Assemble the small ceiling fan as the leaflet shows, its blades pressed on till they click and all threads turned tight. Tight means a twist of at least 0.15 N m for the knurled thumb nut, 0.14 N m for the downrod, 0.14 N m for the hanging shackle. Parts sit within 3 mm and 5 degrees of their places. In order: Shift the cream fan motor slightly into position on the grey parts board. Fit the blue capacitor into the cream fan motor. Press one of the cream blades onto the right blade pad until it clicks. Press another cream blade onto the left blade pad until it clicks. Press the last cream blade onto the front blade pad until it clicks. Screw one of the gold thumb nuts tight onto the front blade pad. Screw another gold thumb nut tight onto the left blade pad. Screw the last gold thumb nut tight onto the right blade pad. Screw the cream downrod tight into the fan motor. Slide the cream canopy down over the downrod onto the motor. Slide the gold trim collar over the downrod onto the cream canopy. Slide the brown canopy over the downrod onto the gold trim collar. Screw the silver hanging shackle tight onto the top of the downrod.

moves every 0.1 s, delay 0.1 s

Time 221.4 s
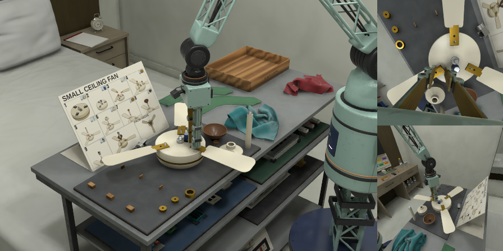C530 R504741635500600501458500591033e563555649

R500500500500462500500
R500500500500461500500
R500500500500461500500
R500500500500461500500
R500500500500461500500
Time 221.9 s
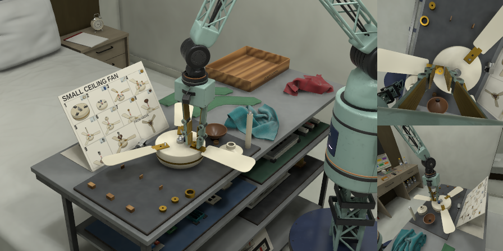C530 R504741634500600501407500538033e563555649

R500500500500461499500
R500500500500461499500
R500500500500461500500
R500500500499462500500
R500499500500474500500
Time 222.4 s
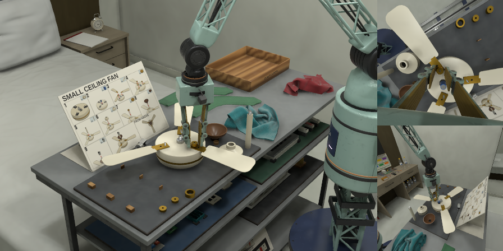C530 R505741634500600500407500464033e563555649

hold
R500500500500499500500
hold
hold
R500500500500500500484
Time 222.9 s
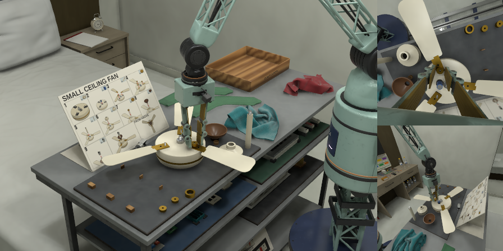C530 R504741635500600501410500456033e563555649

R500500500
hold
hold
hold
hold
R500500500500500500493
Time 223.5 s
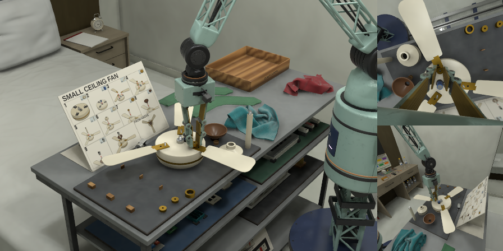C530 R504741635500600501410500456022e563555649

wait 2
R500500500500517500504
R500500500500534500500
R500500500500540500500
R500500500500540500500
R500500500500539501500
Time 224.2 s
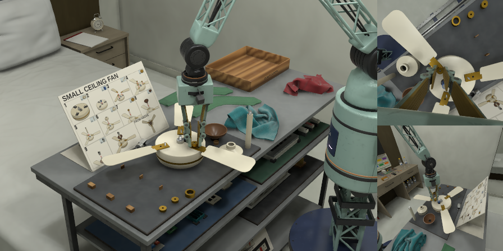C530 R505741635500600500400500503022e563555649

R500500500500539501500
R500500499500540500500
R499500499500540500500
R499500500500539500500
R499500500500539500500
